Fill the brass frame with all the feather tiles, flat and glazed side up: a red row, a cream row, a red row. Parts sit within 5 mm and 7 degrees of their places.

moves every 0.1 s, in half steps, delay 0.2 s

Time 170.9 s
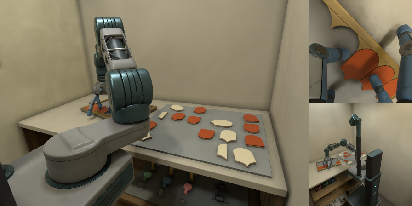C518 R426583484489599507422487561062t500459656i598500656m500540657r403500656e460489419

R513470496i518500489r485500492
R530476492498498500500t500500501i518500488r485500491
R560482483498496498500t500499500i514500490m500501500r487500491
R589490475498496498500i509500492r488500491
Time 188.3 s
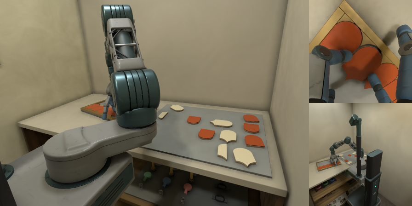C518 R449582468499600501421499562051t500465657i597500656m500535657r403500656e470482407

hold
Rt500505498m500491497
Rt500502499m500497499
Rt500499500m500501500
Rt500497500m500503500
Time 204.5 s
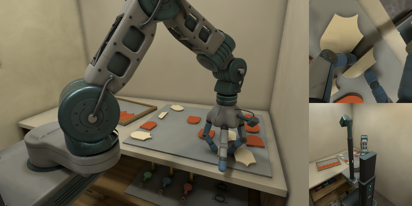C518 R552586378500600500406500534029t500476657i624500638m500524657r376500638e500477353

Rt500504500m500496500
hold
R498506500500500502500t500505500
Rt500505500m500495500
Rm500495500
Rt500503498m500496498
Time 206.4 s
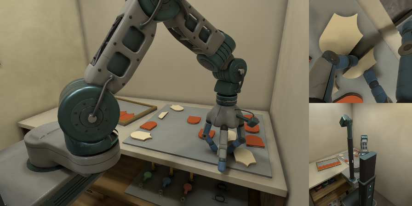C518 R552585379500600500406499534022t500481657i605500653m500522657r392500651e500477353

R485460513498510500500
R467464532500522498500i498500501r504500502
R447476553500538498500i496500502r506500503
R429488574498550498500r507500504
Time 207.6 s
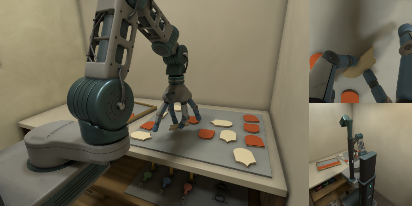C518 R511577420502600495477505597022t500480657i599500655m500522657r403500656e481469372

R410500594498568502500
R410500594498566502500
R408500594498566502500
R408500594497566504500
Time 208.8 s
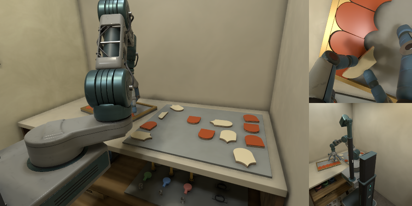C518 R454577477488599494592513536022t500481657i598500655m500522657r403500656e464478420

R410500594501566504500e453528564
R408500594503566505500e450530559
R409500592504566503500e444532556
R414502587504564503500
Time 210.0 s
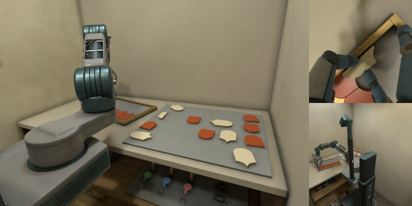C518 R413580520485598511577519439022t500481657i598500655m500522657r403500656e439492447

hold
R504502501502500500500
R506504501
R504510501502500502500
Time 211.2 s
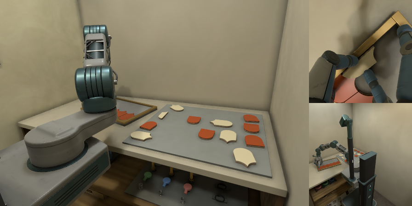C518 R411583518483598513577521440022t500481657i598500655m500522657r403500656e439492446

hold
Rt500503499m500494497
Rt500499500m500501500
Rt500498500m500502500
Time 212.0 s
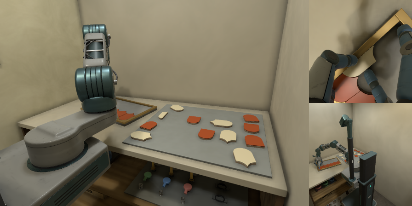C518 R411583518483598513577521440028t500477657i598500655m500524657r403500656e439492446

hold
R500500500m500502500
R500496500
R500488500
R500476500t500499500i509500495r490500495
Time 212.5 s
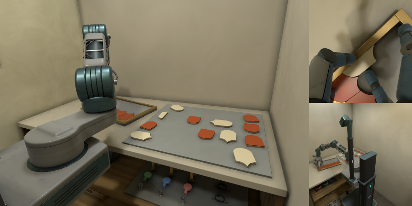C518 R411583518484598513577521440033t500474657i600500654m500526657r402500655e439492446

R500476500t500498500i514500492r483500490
Ri515500491m500500501
Rt500499501i513500491r486500491
Ri512500491r490500492
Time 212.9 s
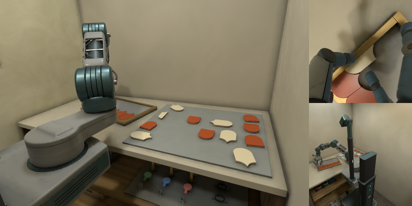C518 R411579518484598513577521440035t500473657i609500650m500527657r391500649e439490445

Rr491500493
R507494497t500502499i506500495m500496499
R516484491500498498500t500505498i499500500m500491497r499500499
R537480477498496498500t500502499i501500499m500497499r498500498
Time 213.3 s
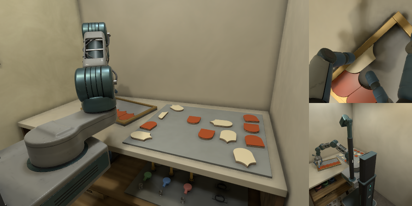C518 R412579518484598513577521440035t500473658i623500639m500527658r378500640e440490445

R561486461496496497500t500504499i499500501m500494498r501500500
R585492449497494495500t500498501i503500498m500503501r498500498
R599496440497492495500t500501500i501500500m500498500r501500500
R604498435495492495500t500499501i501500499m500504501r498500499e561478449
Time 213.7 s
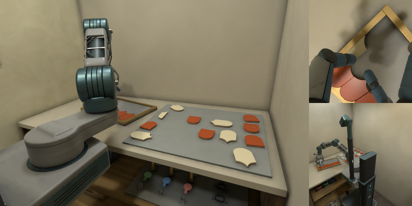C518 R421576512485598511579519442026t500476656i623500639m500521656r377500639e447484438

R609500434495492495500m500503501
R609502432495492493500t500499501
R607500433495492493500
R607498433493492493500
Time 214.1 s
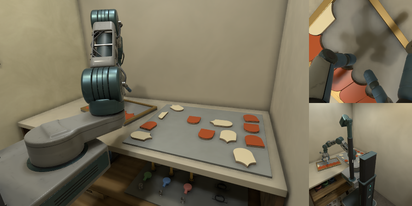C518 R444576498488599509583514446029t500475657i624500639m500524657r376500638e459479427

R609500434493492495500
R607500433495492495500
R607500433495492493500
R609500434495492493500e542496451
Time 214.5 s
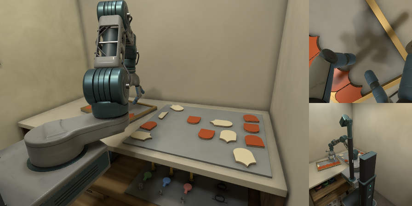C518 R467576484492600504587509451031t500475658i624500639m500525657r376500638e469476416

R609500434495492493500
R602502436497492493500
R588508444497494493500
R570514457497494495500
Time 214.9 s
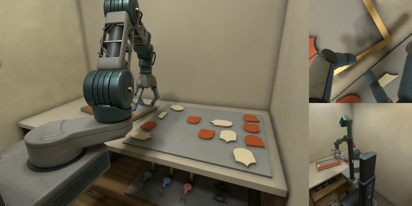C518 R491576469497600502590504457031t500475658i624500639m500525657r376500638e478474407

R549518471
R525516485498498498500
R509508494
hold
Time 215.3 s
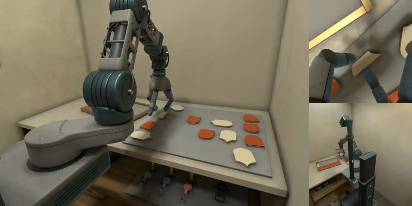C518 R504579461499600500592501460031t500475658i624500639m500525657r376500638e482475404

hold
hold
R498514502
R498528502
R500532500500502500500
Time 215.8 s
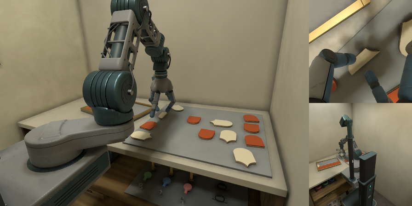C518 R504581460500600500592500460031t500475658i624500639m500525657r376500638e482476405

R500526500
R500514500
hold
hold
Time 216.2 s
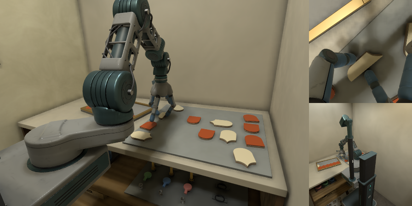C518 R504585461500600500592500460030t500475657i624500639m500525657r376500638e483477407

Rt500504500m500496500
hold
Rt500505500
R502506498t500506500m500495500
Rt500501499m500499499
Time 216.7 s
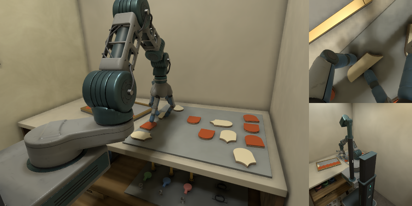C518 R504585461500600500592500460026t500477658i624500639m500523657r376500638e483477407

Rt500504498i499500501m500494498r502500501
Rt500507496i496500503m500490495r505500504
Rt500509496i493500506m500489495r507500506
Rr507500505
Ri493500505r507500505
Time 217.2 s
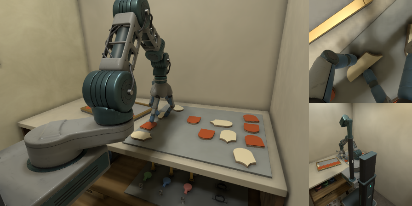C518 R504586461500600500592500460023t500478657i621500640m500521657r378500640e483477407

Ri493500505r507500505
Ri493500505r507500505
Ri493500505r507500505
Ri493500505r507500505
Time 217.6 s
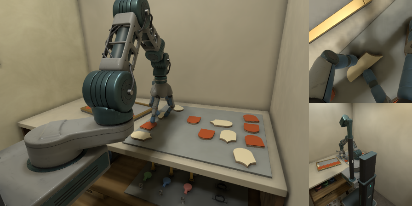C518 R504586461500600500592500460022t500479657i613500647m500520657r387500646e483477407

R502496498i493500504r507500504
R502482498i494500504r507500504
R495466503r508500504
R485460505498502498500i496500502m500490495r507500504
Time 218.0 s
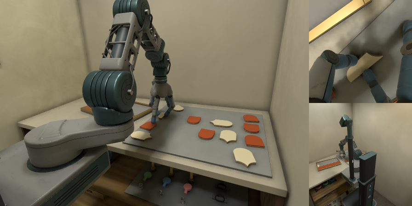C518 R504585460500600500591500460022t500479657i605500652m500520657r394500651e483477406

R467466512497508493500i499500500r506500503
R447478522496514491500
R425488528492516488500i499500500m500489495
R412496534491520486500i497500501
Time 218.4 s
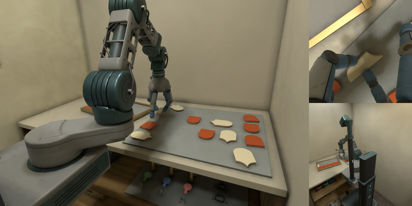C518 R500578462503600499590497456022t500479657i602500654m500521657r402500655e477474406

R410502533491520486500i496500502e446510545
R419506531492518488500
R439512523494514491500
R458518516495510493500
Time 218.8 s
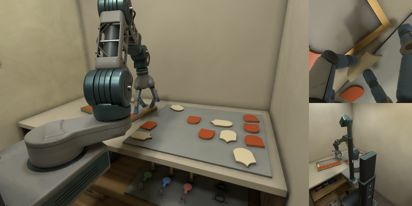C518 R482577469512599492582486444022t500479657i599500655m500520657r403500656e466475415

R478516510
R493506503
R498500500500500500500
hold
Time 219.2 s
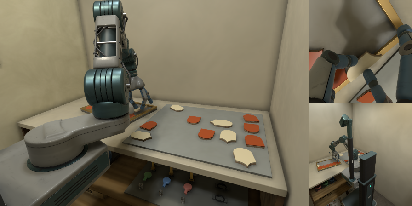C518 R474580472515598488577481440022t500479657i598500656m500520657r403500656e462477420

R500500500
R502502500
R500504500498500500500
R498510502
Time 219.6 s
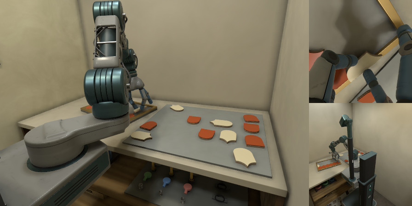C518 R474580472515598488577481440022t500479657i598500656m500520657r403500656e461477420

R500516502
R502516500
R500510498
R497506495
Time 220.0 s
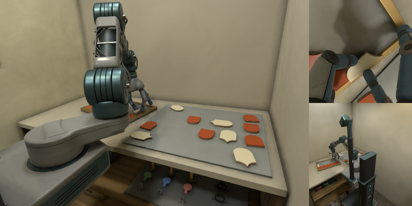C518 R474583472515598487577480440022t500479657i598500656m500520657r403500656e461478422

R494502489
R494502489
hold
hold
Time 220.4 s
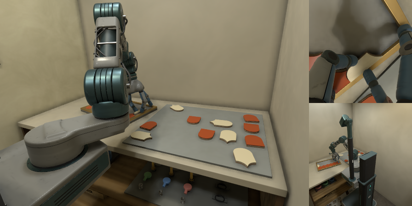C518 R473583471515598487577480440022t500479657i599500655m500520657r403500656e461478421

hold
Rt500503499m500494498
Rt500499500m500499500
Rt500498500m500502500
Rt500496500m500505500
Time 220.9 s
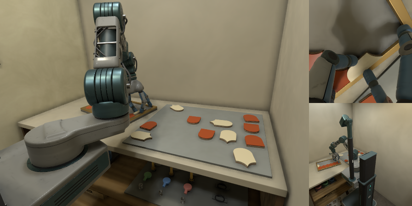C518 R473583470515598487577480440023t500479657i598500656m500521657r404500656e461478421

Rt500496500
hold
Rt500497500
hold
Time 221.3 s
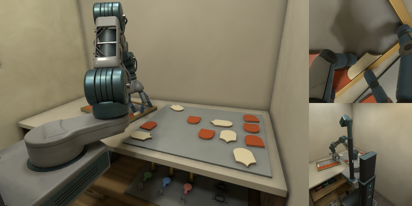C518 R473584470515598487577480440031t500475656i598500656m500525657r404500656e461478421

R500500500
R500496500t500498501
R500488500
R500478500i502500499r498500499
R500476500i513500492m500501500r487500493
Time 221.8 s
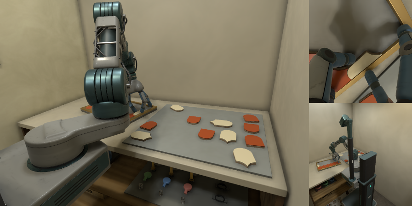C518 R473582470515598487577480440034t500473657i598500656m500526657r403500656e461477420

Ri517500490m500502500r482500490
Ri517500489
Ri515500489r486500490
Rt500499500i510500492r488500491
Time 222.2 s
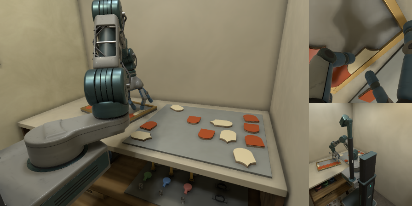C518 R473579470515598487577480440035t500473657i613500647m500527657r389500648e461476419

R505494495500498500500t500488500i507500494m500512500
R513484486r494500495
R529480467502496502500i502500498
R549486446502494502500
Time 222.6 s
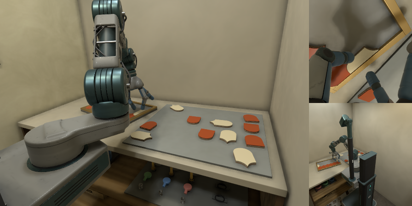C518 R474578469515598487578480440051t500464657i623500639m500535657r377500639e462475417

R567492428502492502500i501500499
R578498413503490505500
R586498407503488505500
R588498405503488505500
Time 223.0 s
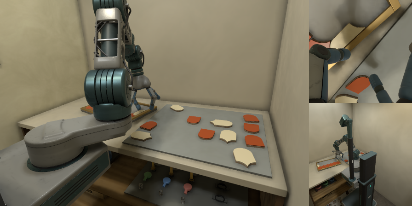C518 R487576455514599490582483445059t500461657i624500638m500539657r376500639e469470403

R586500407501488504500
R586500407501488504500
R588500407501490504500
R588500405503490505500e532500429
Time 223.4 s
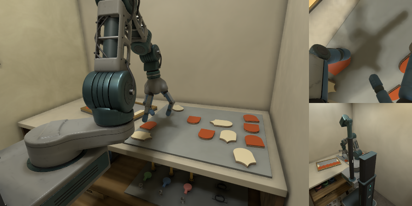C518 R506576435511599494587487453059t500461657i624500638m500539657r376500639e476467387

R586500407503488505500
R586498405501488504500
R586498407501490504500
R588500407501490504500
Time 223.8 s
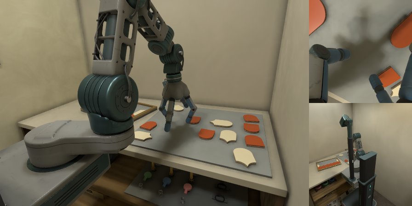C518 R524576414508600496591491461059t500461657i624500638m500539657r376500639e483467373

R588500407501488504500
R586500407501488504500
R586500407501490504500
R588500405501490504500
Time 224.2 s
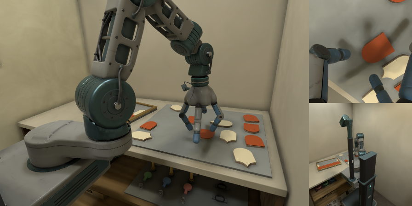C518 R543576395504600498595495469059t500461657i624500638m500539657r376500639e491469364

R582504412501490504500e549526459
R573508420502490502500
R555514437502492502500
R536518460
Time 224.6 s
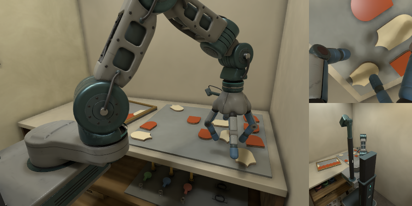C518 R560577375501600500597499476059t500461657i624500638m500539657r376500639e501474355

R520516480500498500500
R507508493
hold
R500500502
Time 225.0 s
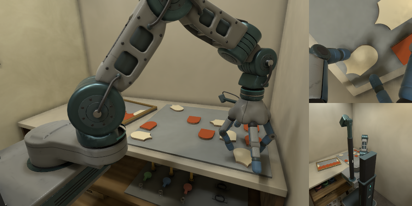C518 R566580370500600500598501479059t500461657i624500638m500539657r376500639e506477353

hold
R500508500
R500520500
R500530500
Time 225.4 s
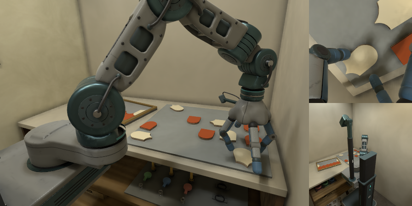C518 R566580370500600500598500479059t500461657i624500638m500539657r376500639e506478353

R500530500
R498520500
hold
R500504500m500501501
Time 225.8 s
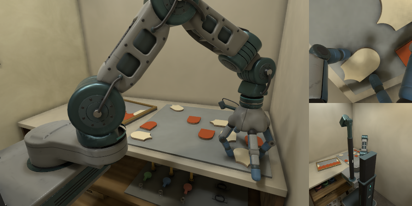C518 R566586370500600500598500479059t500461657i624500638m500539657r376500639e508479354

Rt500499501
hold
Rt500504501m500496501
Rt500505500
Rm500495500
Rt500507499m500494499
R498506502t500501499m500493499
